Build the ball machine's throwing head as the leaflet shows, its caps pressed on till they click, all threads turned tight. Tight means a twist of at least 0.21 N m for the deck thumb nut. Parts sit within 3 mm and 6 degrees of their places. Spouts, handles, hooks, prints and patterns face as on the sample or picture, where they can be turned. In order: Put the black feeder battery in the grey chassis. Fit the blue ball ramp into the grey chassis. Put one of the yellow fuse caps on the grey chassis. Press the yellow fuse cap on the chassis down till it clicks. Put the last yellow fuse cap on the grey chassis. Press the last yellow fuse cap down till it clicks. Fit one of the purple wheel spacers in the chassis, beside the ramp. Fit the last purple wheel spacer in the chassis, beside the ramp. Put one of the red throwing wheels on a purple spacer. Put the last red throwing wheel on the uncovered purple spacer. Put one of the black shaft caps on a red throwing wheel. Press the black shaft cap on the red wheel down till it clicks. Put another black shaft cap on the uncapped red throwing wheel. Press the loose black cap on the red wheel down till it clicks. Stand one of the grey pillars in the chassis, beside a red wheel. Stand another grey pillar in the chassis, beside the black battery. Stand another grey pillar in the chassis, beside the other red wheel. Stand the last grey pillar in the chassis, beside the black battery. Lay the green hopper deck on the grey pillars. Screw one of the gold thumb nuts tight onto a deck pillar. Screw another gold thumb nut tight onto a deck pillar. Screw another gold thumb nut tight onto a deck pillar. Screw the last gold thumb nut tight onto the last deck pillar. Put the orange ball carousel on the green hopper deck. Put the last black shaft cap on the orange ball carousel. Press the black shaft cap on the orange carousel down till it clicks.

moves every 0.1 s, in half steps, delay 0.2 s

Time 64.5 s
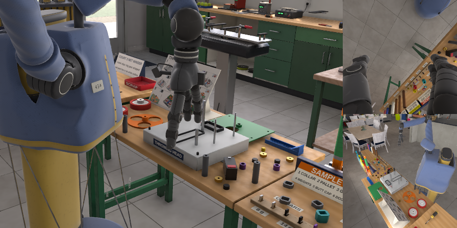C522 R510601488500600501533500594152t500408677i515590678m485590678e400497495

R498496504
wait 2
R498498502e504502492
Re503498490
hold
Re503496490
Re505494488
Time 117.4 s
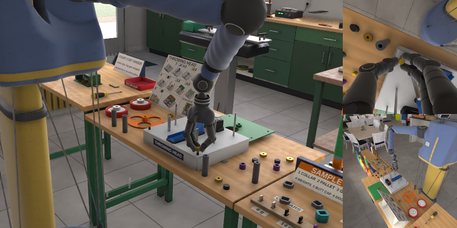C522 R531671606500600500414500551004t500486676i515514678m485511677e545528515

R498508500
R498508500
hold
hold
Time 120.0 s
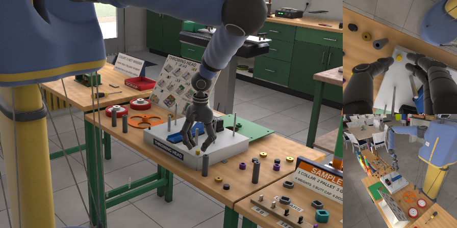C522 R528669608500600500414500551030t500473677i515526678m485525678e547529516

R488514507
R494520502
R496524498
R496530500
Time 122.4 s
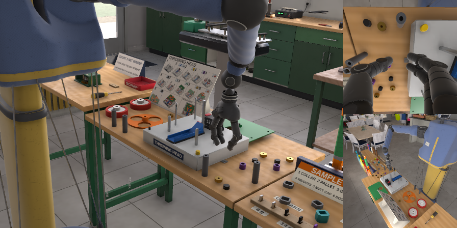C522 R565669607498600502448497585035t500470676i515528678m485528678e546525515

R596538492502534500500e520510531
R578542494502528500500
R552542497500518500500
R522536499500510498500
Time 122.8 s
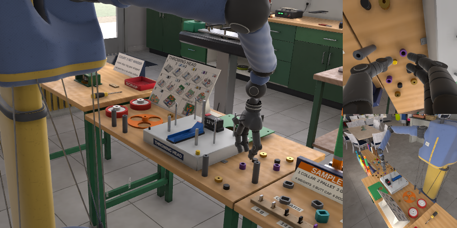C522 R585677605497600504470495595035t500470676i515528678m485528678e550527521

R504522500
R496508498
hold
hold
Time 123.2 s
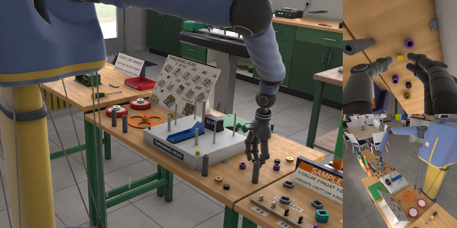C522 R589683605498600504475495597035t500470676i515528678m485528678e551530523

hold
hold
hold
R498498502
hold
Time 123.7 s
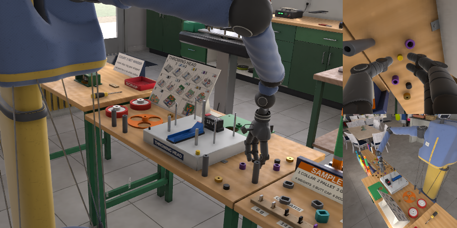C522 R588683605498600504475495597035t500470676i515528678m485528678e551530523

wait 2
R498508498t500505500i500496500m500495500
R500522498498500500500
R500528498496500498500i500496500m500495500
R498526500t500505500i500496500m500495500
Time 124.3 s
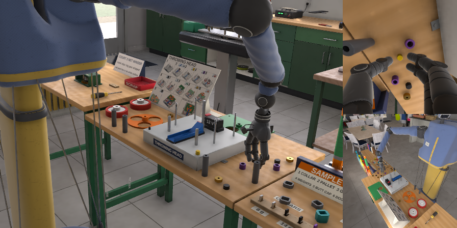C522 R589686605498600504475496597029t500474676i515525678m485525678e552531525

R496516500498500498500i500496500m500495500
R496506502t500505500i500496500m500495500
R496498502498500498500t500504500i500496500m500495500
Rt500504500i500496500m500495500
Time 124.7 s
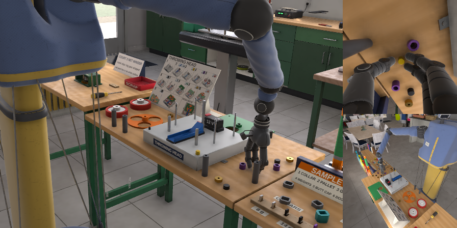C522 R589690605499600502475498597020t500478676i515521678m485520678e553533527

R498498500498500498500t500504500i500496500m500495500
Rt500504500i500496500m500495500
R498498502498500500500t500504500i500496500m500497500
Rt500501500i500501500m500499499
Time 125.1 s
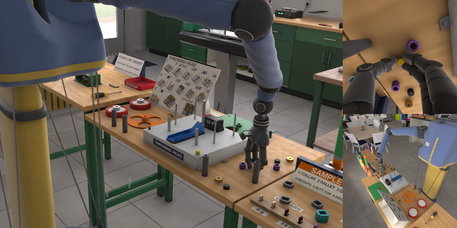C522 R589690605500600501475499597011t500482676i515517678m485515678e553533528

Rt500509496i500494498m500492497
Rt500518491i500488494m500485493
Rt500519491i500486494m500483493
Rt500515493i500489495m500486494
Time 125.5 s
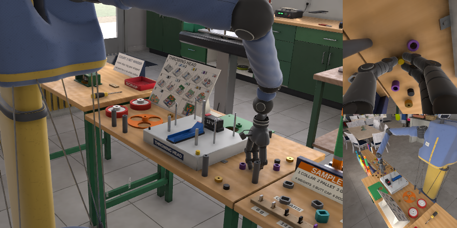C522 R589690605500600500475500597003t500487675i515513677m485512677e553533529

Rt500510496i500492497m500492497
hold
hold
R498476500t500510496
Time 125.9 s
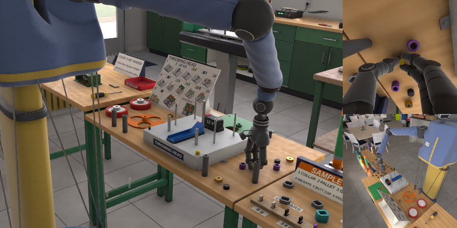C522 R589690605500600500475500597002t500487675i515513677m485511677e553533529

R496452500
R494424502e491468477
R490406503e488462473
R488390507t500512495i500491497m500491496e486460471
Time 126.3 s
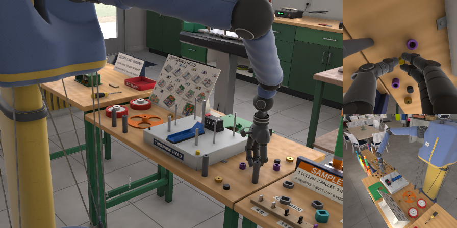C522 R589684605500600500475500597003t500487675i515513677m485511677e552530525

R484388509t500513494i500490496m500489496
R477388513t500514494i500489496
R467394518
R453400527
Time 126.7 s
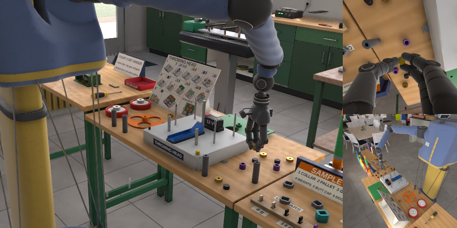C522 R586662606501600500475500597002t500487675i515513677m485511677e548522518

R440410534t500512495i500490496e498476494
R424434542m500490496e504482506
R411456549t500511495i500491496e511490515
R401482552m500491496e517500525
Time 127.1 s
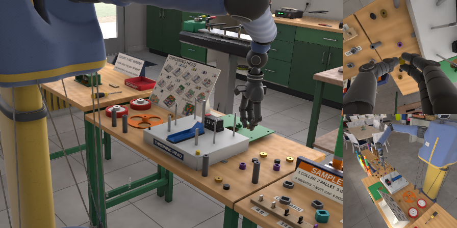C522 R577643611501600500475500597002t500487675i515513677m485511677e546517515

R399498556i500491497e524502535
R399508554t500510496e526508541
R399508554t500509496i500493497m500492497e529510546
R397508554t500506498i500495498m500494498e531510556
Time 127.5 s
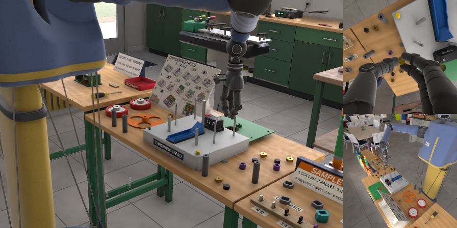C522 R557640622501600500475500597002t500487675i515513677m485511677e551517523

R399508554m500495498e534508562
R401508554
R401508554
R399508554
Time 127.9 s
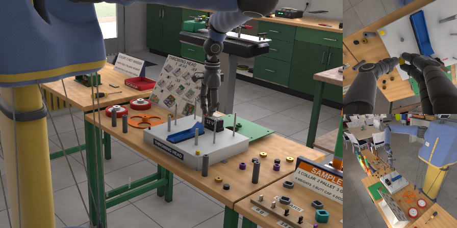C522 R536642633501600500475501597003t500486676i515513677m485511678e559519538

R399508554t500506497i500496498m500495498e533518594
R399508554e532518604
R399508554e529522613
R399510554t500507497i500494498e523528621
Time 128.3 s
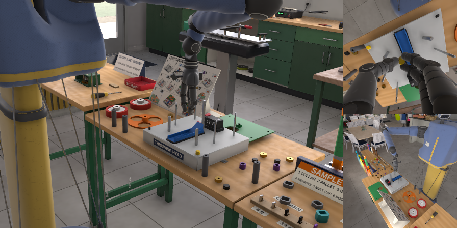C522 R514645646500600500475500597003t500486676i515513677m485511678e567523561

R401510554t500508497m500494497e515532627
R401520552i500493498m500493497e506542634
R405534550e500544632
R416552543e490532633
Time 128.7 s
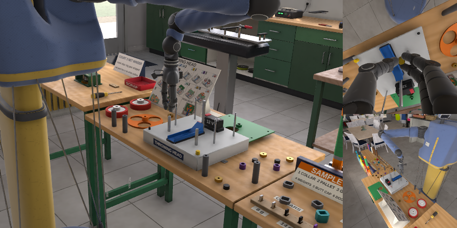C522 R494648657500600500475500597003t500486676i515513677m485511677e571530591

R432568536t500509496i500493497e484540607
R453574525t500510496i500492497m500492497e485554557
R473568512t500511495i500491496
R488552503502500500500m500491497
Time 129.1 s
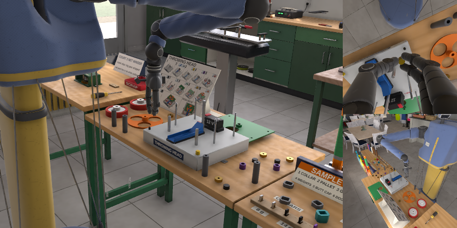C522 R480659664500600499475501597003t500486676i515512677m485511677e568539617

R496534498t500511496
R498516500
Rt500507498i500495498m500495498
Rt500506497
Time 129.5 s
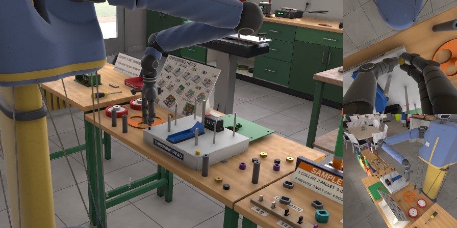C522 R478670665500600500475500597002t500486676i515512677m485511678e567547616

Rt500506497i500496498
Rt500505498i500496499m500496499
R500500498m500496498
R500502500t500506498i500495498m500495498
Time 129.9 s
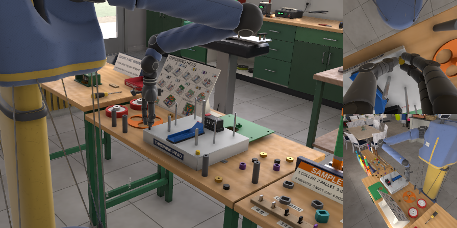C522 R478670665500600500475500597003t500486676i515513677m485511678e567547616

R500504500
R498506500
R498508500
R496508500
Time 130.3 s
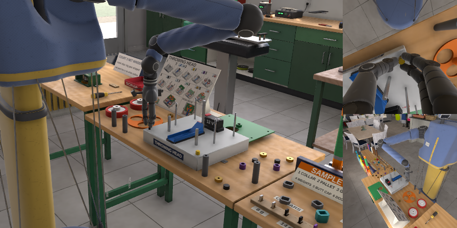C522 R479671665500600500475500597003t500486676i515512677m485511678e567548615

R496506500
R496506500
R498506500
R498506500i500496499
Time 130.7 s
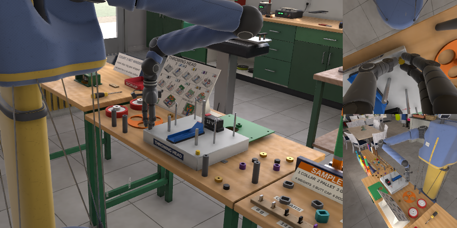C522 R479673665500600500475500597003t500486676i515512677m485511678e566549615

hold
hold
Rm500496498
hold
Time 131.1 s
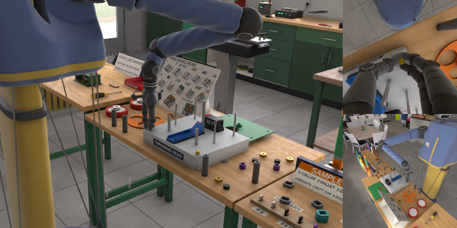C522 R479674665500600500475500597003t500486676i515513677m485511678e566550614

Rt500504499i500497499m500497499
Rt500501500i500499500m500499500
Rt500499500i500501500m500501500
Rt500498500i500502500m500502500
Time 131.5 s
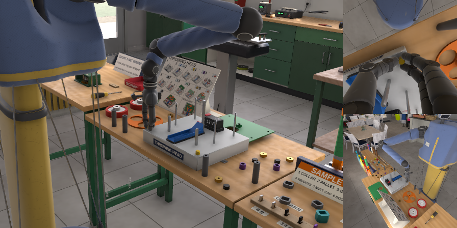C522 R479674665500600500475500597004t500486676i515513677m485511678e566550614

Rt500497500i500504500m500503500
Rt500496500i500505500m500504500
Rt500490500i500513500m500514500
Ri500513500m500516500
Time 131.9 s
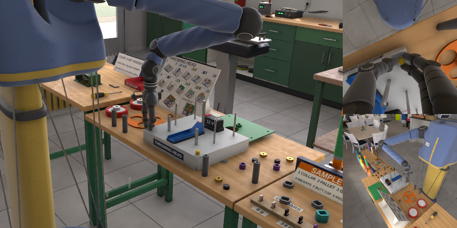C522 R479674665500600500475500597010t500482676i515516677m485514678e566550614

Ri500509500m500511500
Rt500497500i500502500m500503500
Ri500498500m500499500
hold
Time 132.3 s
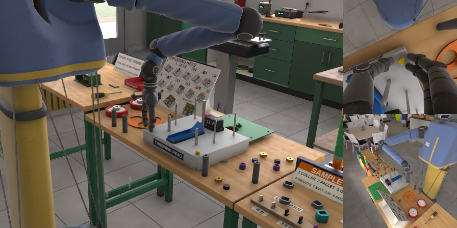C522 R479674665500600500475500597031t500473676i515527677m485527678e566550614

R496498502
hold
R496496504
R496484502
R496474504
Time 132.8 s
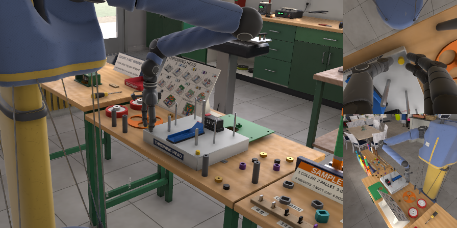C522 R479674665500600500475500597030t500473677i515525677m485526678e566550615

R493472516
R488480531e498482534
R486490537
R488498533
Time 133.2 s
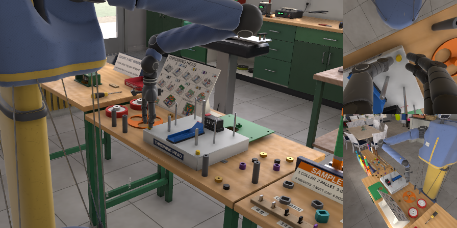C522 R477669670500600500475500597030t500473677i515525677m485526678e566547620

R493508518
R496518506
R496522498
R496530500
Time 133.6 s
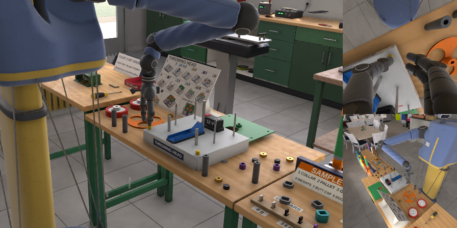C522 R476670673500600499475501597030t500474676i515525677m485526678e565547625

R496534500
R496538502t500497503
R496538504t500496505i500500501
Rt500494506
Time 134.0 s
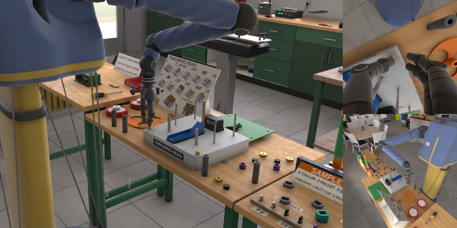C522 R477671672501600497474503597027t500476673i515525677m485526678e564548627

hold
Rt500493507
R496534504t500485507i500506500m500506500
R496518500t500481507i500508500m500507501
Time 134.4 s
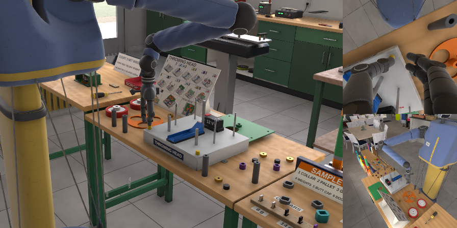C522 R477671672502600495475505597027t500476674i515526678m485526678e564548628

R498502498t500480506m500506500
R500482494t500479505e513486455
R505460488t500480504
R519432481506498502500t500497499m500501500
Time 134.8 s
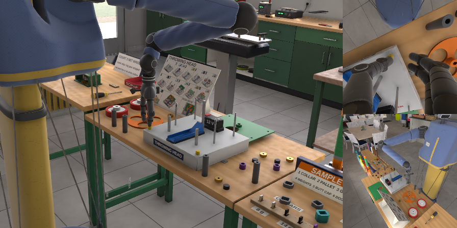C522 R477669673501600498475502597053t500457680i515533678m485533678e565546626

R538418470t500508497
R562426458502498500500t500510496
R579444449500498500500t500507498e522436357
R589460443500496500500e513442341
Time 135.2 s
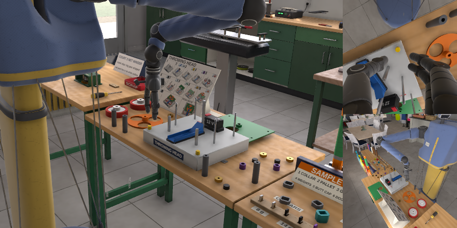C522 R485655667500600501474499596049t500461678i515533678m485533678e570534611

R595470438e502454330
R593476439500498500500e490464332
R593480441500498500500e481468341
R593480441500496500500e473472345
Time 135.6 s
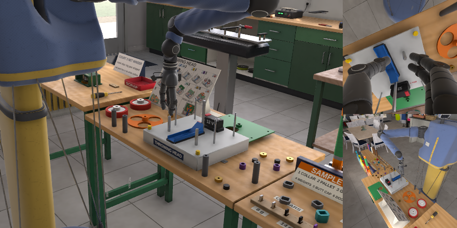C522 R507648653499600501471499596046t500465677i515534678m485533678e570523578

R593480441e466476356
R593480439500498500500e460478364
R595480440500498498500
R593482439500498498500
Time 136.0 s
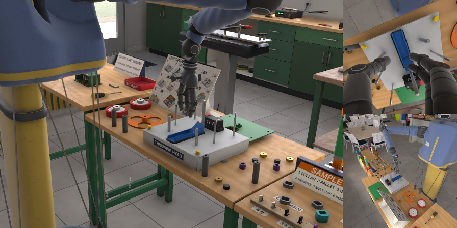C522 R525645641499600502469498595046t500465677i515534678m485533678e563517548

R595478440502498498500
R595480438500496500500e450490405
R595482438e457490422
R593488441500498498500e460494432
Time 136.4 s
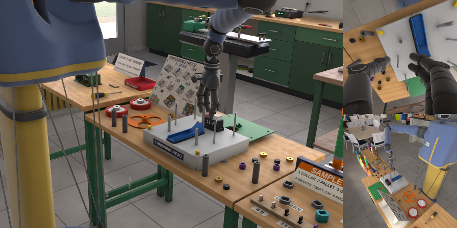C522 R548641627498600503467497594046t500465677i515534678m485533678e553515526

R593500441500498498500e465502444
R587524443500498498500e474508457
R575554450500498498500
R558580461500498498500
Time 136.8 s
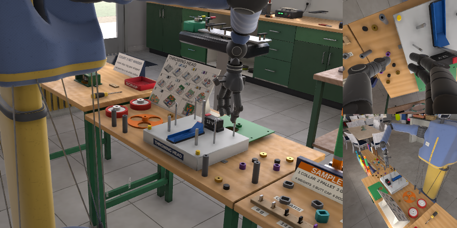C522 R567643614498600503465496594046t500465677i515534678m485533678e546515515

R542598470
R527606480e513530519
R515608489502500498500e518530529
R506598496
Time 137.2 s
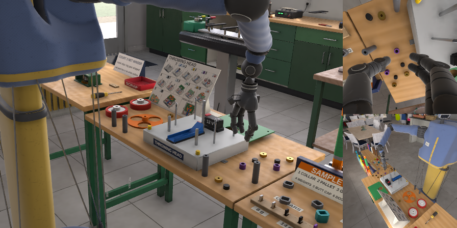C522 R576664609498600503465496593046t500465677i515534678m485533678e548520517

R500582498
R496558500
R494538500
R496518500
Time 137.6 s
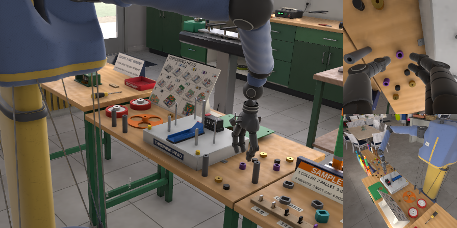C522 R577680608498600504465496593046t500465677i515534678m485533678e551526523

R496504502
hold
hold
R498510500t500505500i500495500m500496500
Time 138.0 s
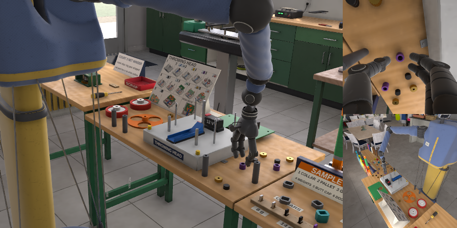C522 R576682608498600504465496593046t500465677i515534678m485533678e551527523

R500524498498498500500t500513500i500487500m500488500
R500530498t500513500i500487500
R498526500498500498500t500511500i500489500m500488500
R496516500t500508498i500494498m500494499
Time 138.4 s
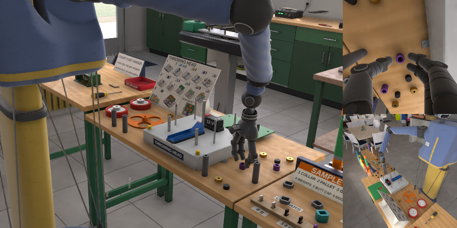C522 R577687608498600503464496593024t500477677i515522679m485523678e552529526

R496506500498500498500t500503500i500497500m500498500
R498500500498500498500t500504499i500496499m500497499e500514504
R498498500498500498500t500507497i500493498m500495498e498516500
R498498500498500498500t500509496i500492497m500493498
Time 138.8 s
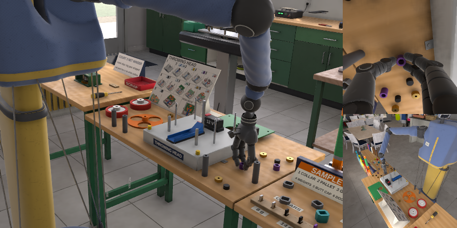C522 R577689608499600502464498593016t500481676i515519678m485519678e553531527

R498498502498500498500t500508497m500494498
hold
R496498500
hold
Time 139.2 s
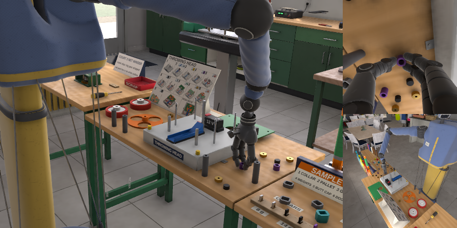C522 R577689608500600501464499593013t500482676i515517678m485518677e553532527

hold
R498476500
R496450502
R492418504
